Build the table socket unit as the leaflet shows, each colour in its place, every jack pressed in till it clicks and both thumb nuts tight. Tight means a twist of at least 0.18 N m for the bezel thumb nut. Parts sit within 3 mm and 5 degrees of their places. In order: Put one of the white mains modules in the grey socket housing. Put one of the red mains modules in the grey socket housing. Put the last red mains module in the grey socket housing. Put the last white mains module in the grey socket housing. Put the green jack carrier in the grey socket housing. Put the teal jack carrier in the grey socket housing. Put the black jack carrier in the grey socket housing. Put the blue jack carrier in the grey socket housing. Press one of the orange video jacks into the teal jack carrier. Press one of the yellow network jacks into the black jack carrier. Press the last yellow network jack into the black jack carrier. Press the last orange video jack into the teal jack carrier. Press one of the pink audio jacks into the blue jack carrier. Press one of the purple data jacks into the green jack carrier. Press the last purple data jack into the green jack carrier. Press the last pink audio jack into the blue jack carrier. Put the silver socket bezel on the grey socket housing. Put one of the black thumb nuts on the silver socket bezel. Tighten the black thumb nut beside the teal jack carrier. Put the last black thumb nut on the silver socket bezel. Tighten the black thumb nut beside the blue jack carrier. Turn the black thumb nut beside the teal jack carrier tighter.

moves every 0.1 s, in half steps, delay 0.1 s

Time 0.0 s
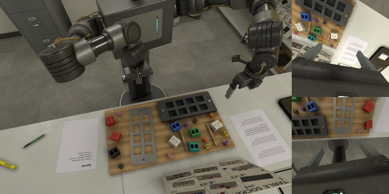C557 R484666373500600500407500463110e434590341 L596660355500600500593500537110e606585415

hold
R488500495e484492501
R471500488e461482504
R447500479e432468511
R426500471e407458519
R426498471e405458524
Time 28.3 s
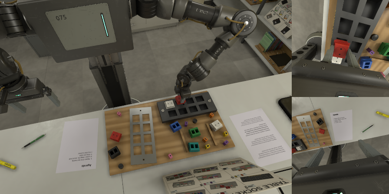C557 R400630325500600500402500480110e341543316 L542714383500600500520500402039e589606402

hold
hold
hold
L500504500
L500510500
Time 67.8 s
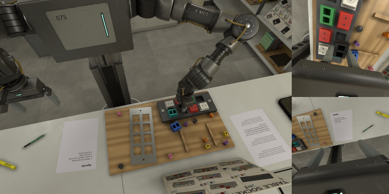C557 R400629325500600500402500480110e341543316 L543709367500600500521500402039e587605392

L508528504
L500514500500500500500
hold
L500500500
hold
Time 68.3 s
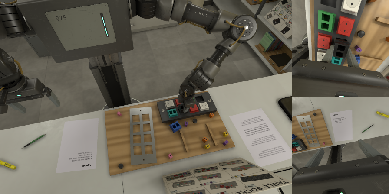C557 R400630325500600500402500480110e341543316 L545714368500600500520500402039e587607395

hold
L500504500
L500510500
L500516500
L500518500
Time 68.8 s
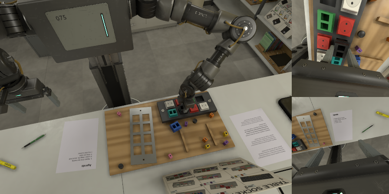C557 R400630325500600500402500480110e341543316 L545716368500600500520500402039e587608394

L500524500
L500526500
L500524500
L500518500
L500512500
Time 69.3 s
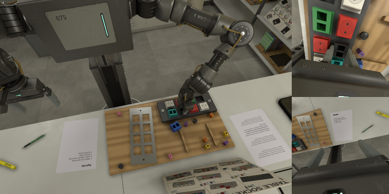C557 R400630325500600500402500480110e341543316 L545722368500600500520500402039e586612393

hold
L498502501
hold
L500502500
hold
L500502500500500500514
L500502500500500500509
hold
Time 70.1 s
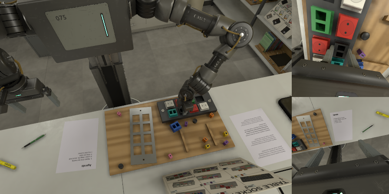C557 R400630325500600500402500480110e341543316 L545723368500600500520500402046e585612393

hold
hold
hold
L500498500
L500488500
L499476498500500500506
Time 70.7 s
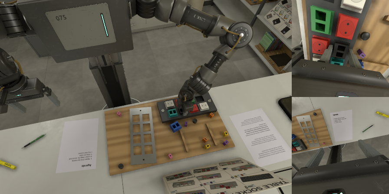C557 R400629325500600500402500480110e341543316 L545723368500600500520500402048e585612393

L495466491500496500500
L489464478500492500500e498480480
L475476454500486500500e487490452
L460490429500478500500e470506428
L451500413500472500500e460514414
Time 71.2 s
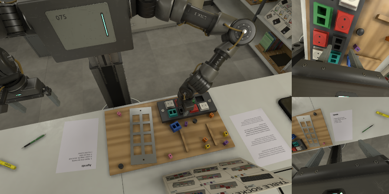C557 R400629325500600500402500480110e341543316 L543716363500600500526500403054e585609389

L451504413500472500500
L465508436502478499500
L478506459500486500500
L490504482
L496502495498498501500
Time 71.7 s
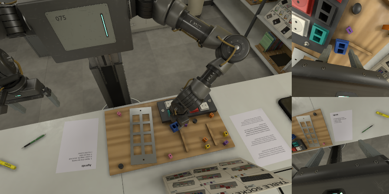C557 R399630324500600500402500480110e341543316 L532717345500600500546500411054e575612371

hold
hold
L500512500
L500522500
L500528500
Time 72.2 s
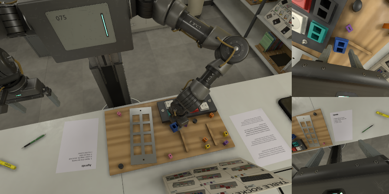C557 R400630325500600500402500480110e341543316 L532719344500600500547500411054e574614371

L500526500
L500520500
L500512500
L500506500
hold
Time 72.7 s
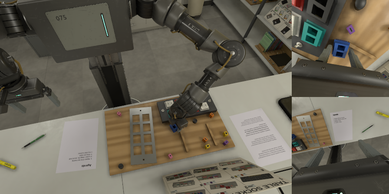C557 R400630325500600500402500480110e341543316 L532724344500600500546500411054e573617371

hold
L500498500500500500477
hold
hold
hold
hold
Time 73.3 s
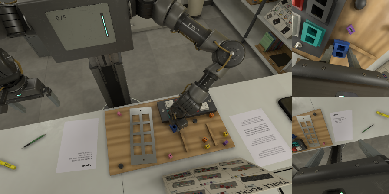C557 R400630325500600500402500480110e341543316 L532724344500600500546500411040e573617371

hold
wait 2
L498488501
L498470501
L500446500502500499490
L503428503e517450501
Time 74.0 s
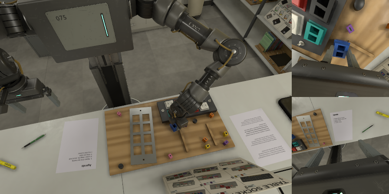C557 R400630325500600500402500480110e341543316 L532720344500600500546500411039e574615371

L515434514500502500500
L529452531500506500500
L549474556500510500500
L568490575500512500500
L581498589500514500500
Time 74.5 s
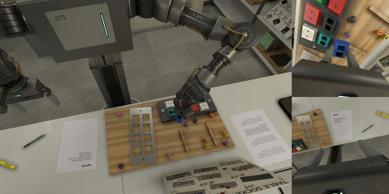C557 R399630324500600500402500480110e341543316 L540707352500600500542500409039e581605379

L585500594500516500500
L583500593500516500500
L585500594500516500500
L582500591500516500500
L576504585500516500500
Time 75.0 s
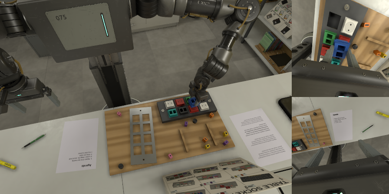C557 R400630325500600500402500480110e341543316 L562707376500600500528500404039e592600411

L559516565500512500500
L542528545499508498500
L521532520
L508528506
L500516500
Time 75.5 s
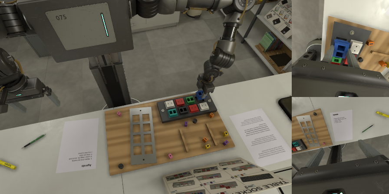C557 R400629325500600500402500480110e341543316 L574713389500600500521500402039e592597427

hold
hold
hold
hold
L500506500
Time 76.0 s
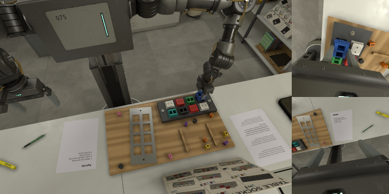C557 R400629325500600500402500480110e341543316 L574714389500600499521499402039e592597426

L500512500503502501500
L500516500
L500518500500500500500
L498522501
L500526500
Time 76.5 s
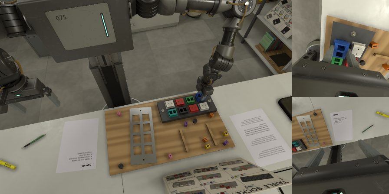C557 R400629325500600500402500480110e341543316 L574719389500600500520500402039e592600423

L501524502e500508479
L500518500
L500510500
L498506501
hold
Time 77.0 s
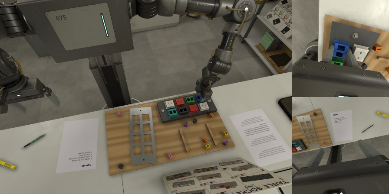C557 R400630325500600500402500480110e341543316 L574723389500600500520500402039e592601419

hold
hold
L500502500500500500515
L500502500500500500509
hold
hold
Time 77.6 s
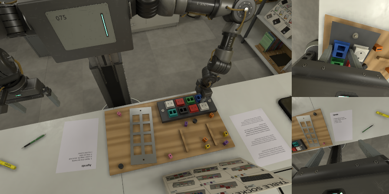C557 R400630325500600500402500480110e341543316 L574723389500600500520500402054e592602419

hold
hold
L500498500
L500490500
L500478500500502500481
L501466496500506500500
